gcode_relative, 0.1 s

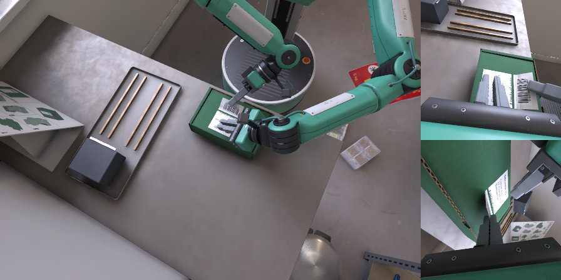R 625 10 872, 67 -49 -55, 62 -4 79, 0. L 715 14 884, -6 -82 -57, -100 7 1, 8. Base. Camera 967 138 1588, -26 -19 -95, -41 91 -7

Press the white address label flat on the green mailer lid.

T1 G91 G1 X0.0 Y0.0 Z0.0 A0.0 B0.0 C0.0 S0.0
T2 G91 G1 X0.0 Y0.0 Z0.0 A0.0 B0.0 C0.0 S9.1
